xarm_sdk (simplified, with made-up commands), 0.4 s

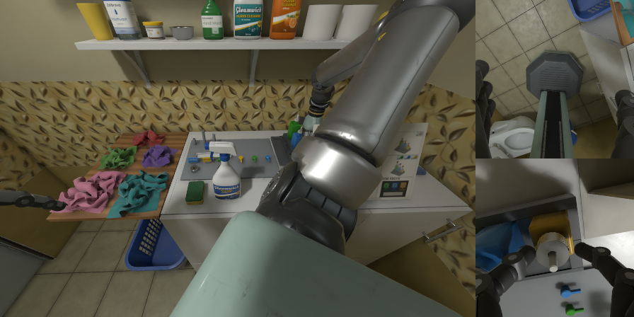R 112 -747 958, -1 2 -100, -42 91 2, 41, tips 0 -30 145, 23 102 129, 0 29 146, -23 102 130. L 485 29 1132, 0 0 -100, 0 -100 0, 126, tips 0 76 145, 23 -74 147, 0 -74 147, -23 -74 147. Base. Head -61 42. Camera 94 -75 1407, 36 -64 -68, -87 -49 0
right.set_servo_cartesian([111.6, -747.1, 957.5, 178.7, 0.1, -155.3])
right.set_gripper_position(274)
right.move_thumb(0.0, -29.8, 144.8)
right.move_index(23.0, 102.4, 128.8)
right.move_middle(0.0, 28.6, 146.4)
right.move_ring(-23.0, 101.9, 129.9)
left.set_servo_cartesian([484.5, 29.1, 1131.6, -179.9, 0.1, 0.0])
left.set_gripper_position(850)
left.move_thumb(0.0, 75.7, 144.9)
left.move_index(23.0, -74.0, 146.6)
left.move_middle(0.0, -74.0, 146.6)
left.move_ring(-23.0, -74.0, 146.6)
base.move(0.0, 0.0, 0.0)
head.move(-60.5, 42.4)

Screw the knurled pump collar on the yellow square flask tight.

right.set_servo_cartesian([111.3, -747.3, 957.4, 178.7, 0.1, -155.1])
right.set_gripper_position(250)
right.move_thumb(0.0, -26.8, 144.8)
right.move_index(23.0, 102.0, 129.2)
right.move_middle(0.0, 25.6, 146.4)
right.move_ring(-23.0, 102.6, 129.5)
left.set_servo_cartesian([484.7, 28.9, 1131.5, -179.9, 0.1, 0.0])
base.move(0.0, 0.1, 0.0)
